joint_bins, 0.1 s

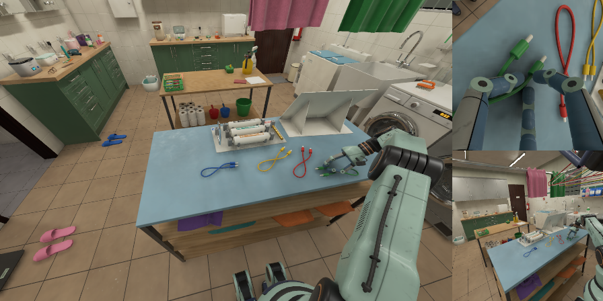R joints 54 62 45 36 99 -79, 407 -391 18, 11 66 -74, 93 20 32, 16, tips 0 -14 145, 15 8 147, -14 10 146. Torso joints 220. Base. Head -12 46. Camera 54 194 609, 68 -14 -72, -20 -98 0

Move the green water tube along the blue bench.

128 129 127 128 128 128 17 128 130 128 127 127 128 129 127 128 128 128 128 128 128 128
